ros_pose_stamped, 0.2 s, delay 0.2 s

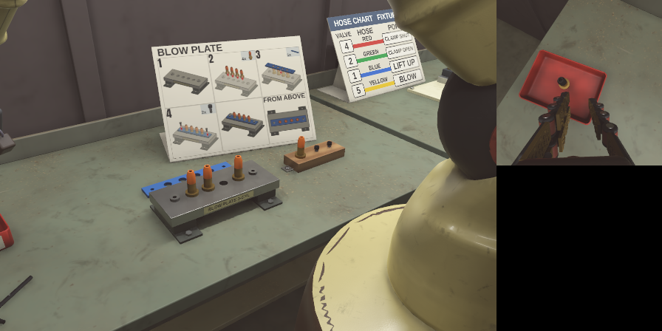R 807 155 979, 35 7 -93, 20 -98 0, 32. Base. Camera 34 384 1392, 51 -71 -49, -81 -58 0
pose: {position: {x: 0.8074, y: 0.1547, z: 0.9795}, orientation: {x: -0.978, y: -0.097, z: -0.182, w: 0.019}}
gripper: {position: 0.0318}
base: {forward: 0.0000, left: 0.0000, turn_left: 0.000}

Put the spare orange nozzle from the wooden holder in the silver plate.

pose: {position: {x: 0.7533, y: 0.0626, z: 0.9933}, orientation: {x: -0.980, y: -0.032, z: -0.195, w: 0.010}}
